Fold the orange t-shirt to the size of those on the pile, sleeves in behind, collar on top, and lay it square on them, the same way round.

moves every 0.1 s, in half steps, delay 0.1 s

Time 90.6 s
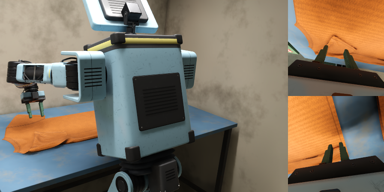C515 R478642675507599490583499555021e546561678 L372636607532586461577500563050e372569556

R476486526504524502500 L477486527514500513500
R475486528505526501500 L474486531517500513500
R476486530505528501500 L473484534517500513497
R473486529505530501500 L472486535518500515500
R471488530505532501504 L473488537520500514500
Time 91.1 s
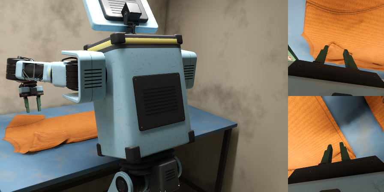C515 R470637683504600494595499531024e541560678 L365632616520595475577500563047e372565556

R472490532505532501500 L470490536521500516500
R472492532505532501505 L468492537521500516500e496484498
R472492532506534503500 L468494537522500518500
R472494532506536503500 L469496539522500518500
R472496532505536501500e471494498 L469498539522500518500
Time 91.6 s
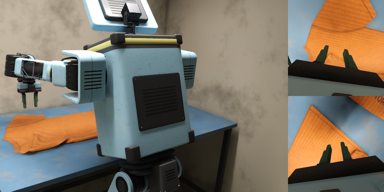C515 R464635691501600498600499503030e536560678 L357630625507599492577500564047e371562556

R473500529503534501500 L469500539522500518500
R475502528501534502500 L468504537522500518500
R478504526500536500503 L471506538522502518500
R477506525500536500500 L473510537521502516500
R479508524500534500500 L474512536521500516500
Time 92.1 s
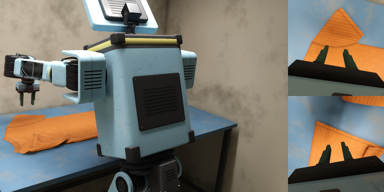C515 R456636699500600500594500467033e527560677 L348631636489598514578500563047e370563555

R481512523500532500500 L473516534521500516500
R481512523500530500500 L475516533521500516500e501506502
R481514520500530500500 L478520529518500515500
R483514519500530500503 L478518526517502513500
R486516515500526500500 L479522524516500512500
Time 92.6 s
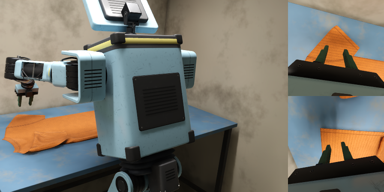C515 R452639704500600500582500443033e520563676 L342636644477593529577500563047e371565555

R487514514500524500500 L479520524516500512500
R489514513500522500500 L484520523514500513500
R489514513500522500500 L484520521513500511500
R490514510500520500500 L487518517512500509500
R493512508500516500500 L489516513509500508500
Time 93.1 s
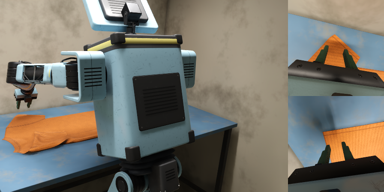C515 R448642708500600500568500426036e514566673 L337641650467585540577500564047e372570556

R496506505 L493508508
L498502504
hold
hold
R499508505 L497508506
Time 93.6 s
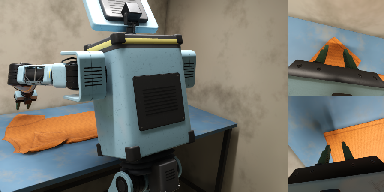C515 R448644709500600500564500423036e512568672 L336643651465583543577500563047e373572557

R499516510500502500500 L495516512
R497524511 L494524517
R496524514500500500503 L490524519
R495528512 L492526518497500499500
R497530511 L493526516
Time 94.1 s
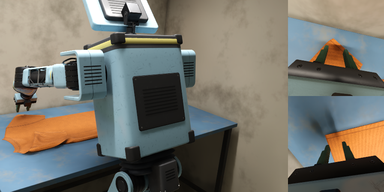C515 R447649712500600499563499423039e508571671 L334648655465583543577500564047e377576562

R496530509 L494528513499500498500
R497528506 L496526509
R498526504 L499522505497500499500
R502524503 L498518504
R501520502 L499516503
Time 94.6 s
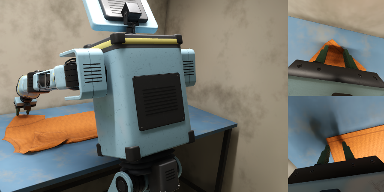C515 R446656713500600499564499423039e502577666 L333654658466585541577500563047e387582571

R499514503 L498514501e551512535
R498508501503500501497 L500508500500500500497e540508530
R500508500500500500509 Le517504513
R500508500500500500500
hold
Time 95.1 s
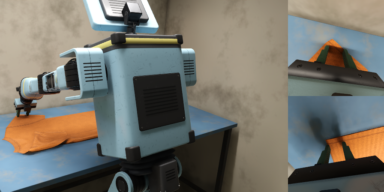C515 R447658714500600500564500423037e500579664 L333656658466585542577500563044e397585578

hold
hold
L499506498497500499503
R500506500500500500495 L499506498497500499496
R501506497
R501506497501500502495 L500506500500500500490e491502492
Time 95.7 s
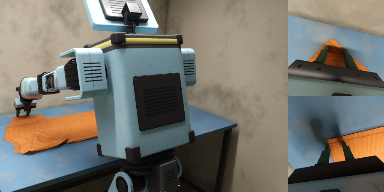C515 R447658714500600500564500423033e500579664 L333656658467585541577500563047e396585578

R502506496 L499506498500500500494e491502492
R502506496500500500496 L499506498498500501490e495502496
R504506495 Le497502499
R504506495500500500495 L501506497497500499496
hold
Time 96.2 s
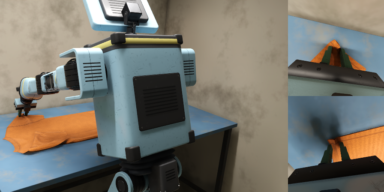C515 R447658713500600500564500423024e503578666 L333656658466584542577500563027e395585577

R503506498500500500495 L499506498499500498493
R504506495
R504506495500500500496 L499506498500498500495
R504506495
R504506495498500501497 L501506497498500501496
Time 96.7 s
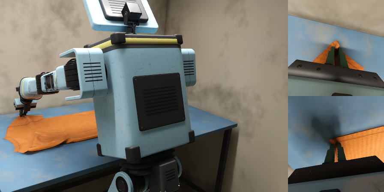C515 R448658712500600501564501423010e506577668 L333656658467585542577499564012e395585577

R505506497
R505506497 L499506498499500498495
R504506495 L499506498499500498500
R504506495
R503506498499500498500
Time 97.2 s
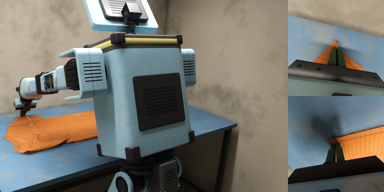C515 R449658711499600500564501423005e508576669 L333656658467585542577499563003e395585577

hold
hold
R502504499500500500500 L502500499e468494477
R502500496503500501500 L504494495e442486455
R502498496 L506490487500500500500e440478452
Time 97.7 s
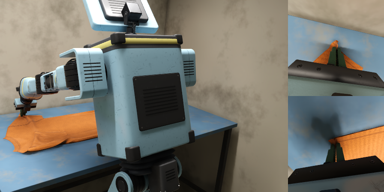C515 R449658711499600500564500423005e508576669 L333656658467585541577500563003e393584575

R504496495503500501500 L509484488e451476459
R504494495502500503500 L511482487e462476466
R505496497502500503500 L511484487500500500500
R503488498504500502500 L511476487
R504492495504500502500 L512480484502500499500
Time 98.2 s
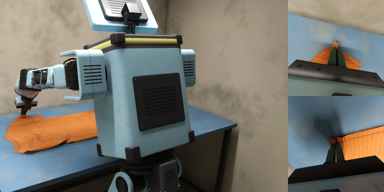C515 R450656710497600503563504423005e514574672 L335651655466584542577500563003e379577563

R504490495505500504500 L512478481503500501500
R504490495505500504500 L513474483
R506490494503500505500 L515472482501500502500
R507488492504500507500 L517468481504500502500
R507486492505500509500 L518466478504500502500
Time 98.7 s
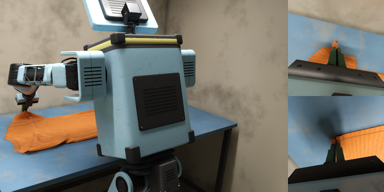C515 R451654708493600507563510423005e521571675 L339644650465583543577500563003e371571554

R508486491505500509500 L518464476504500502500
R508486491505500509500e533480509 L520464475504500502500e480470465
R509486488505502509500 L520462475504500502500
R509484488506502510500 L522458474504500502500
R511486487506500510500 L523460473504500502500
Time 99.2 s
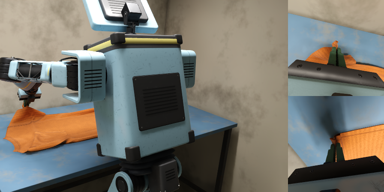C515 R453650706486598512562518424005e528567677 L344635644462580546577500563003e367564546

R512484489508500509500 L522456474504500502500
R511484487508500509500 L522456474504500502500
R511484487506500510500 L522450474505500504500e489472465
R513482486506502510500 L523448473505500504500e490472467
R513484486509502511500 L523450473505500504500e492476466
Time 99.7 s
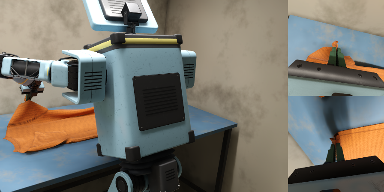C515 R456645702476595519559530425005e540563678 L351621636459577550577500563003e363557534

R513486486509500511500 L522458471505500504500e493482467
R511488487508500509500 L522468471506500503500
R511496487508502509500 L524484470505500504500
R509500488508502509500 L524500470505500504500
R510506490505502509500 L524518470504500502500
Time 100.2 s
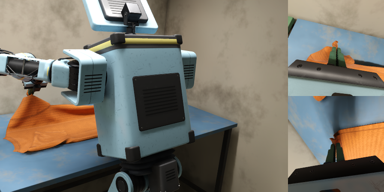C515 R459642698467591526555540427005e547563678 L356612629457573553577500563003e361555527

R508510491505502509500 L526534469504500502500
R507512492505500509500 L526542469504500502500
R507514492507500508500 L526548469504500502500e499524487
R509516492507502508500 L524550470504500502500e500524488
R507516492504502507500 L525550472504500502500e501528490
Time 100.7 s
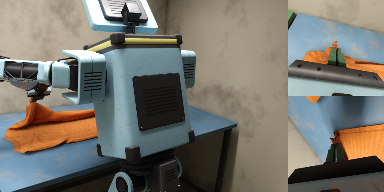C515 R461645695460586532550549429005e553567677 L364622620455569556577500563003e360561521

R507516492504502507500 L525548472504500502500
R507514492506500506500 L522544471504500502500
R507512492506500506500 L521538472504500502500
R505508493506502506500 L522534474504500502500
R507510492505502504500 L523532475
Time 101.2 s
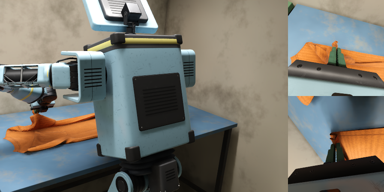C515 R463649693456582536547556431005e556570676 L370634612453566558577500563003e361569518

R506508494505500504500e505506497 L521532476504500502500
R506510494505500504500e505506497 L518530476
R505508493505502504500 L518530478
R505510493505502504500 L516528479501500502500
R504508495505500504500 L517526481e503516498
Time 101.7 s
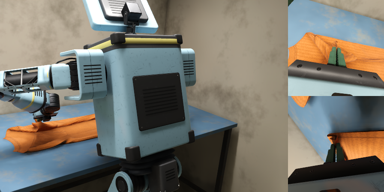C515 R464651691453579540544560433005e558572675 L375641606452565559577500563003e362574516

R505508497504500502500 L517524481503500501500e503514498
R504506495504500502500 L513522483503500501500e503514498
R504506495504502502500 L512522484501500502500
R504504495504502502500 L512518484501500502500
R504506495502500503500 L511516487503500501500
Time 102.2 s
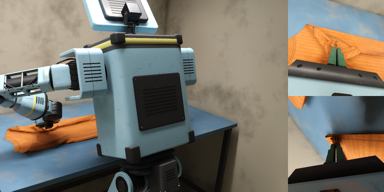C515 R465653690451576543542564435005e559575675 L379648602451563560577500564003e363578515

L508510493
hold
L500500500
hold
hold
hold
